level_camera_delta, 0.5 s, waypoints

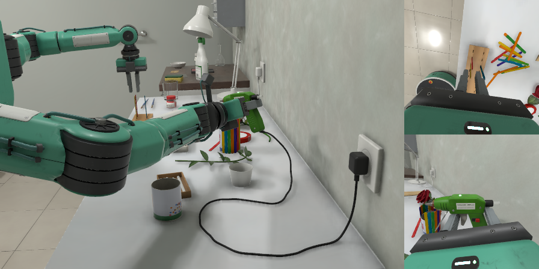R 115 256 1041, 69 3 72, 68 -37 -64, 55. L -277 292 1537, 1 100 5, 100 -1 2, 17. Base. Camera 438, -1 30 95, 100 4 0

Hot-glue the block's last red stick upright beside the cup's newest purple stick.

R501500500500500500499 L500506499501499500500 B500500500
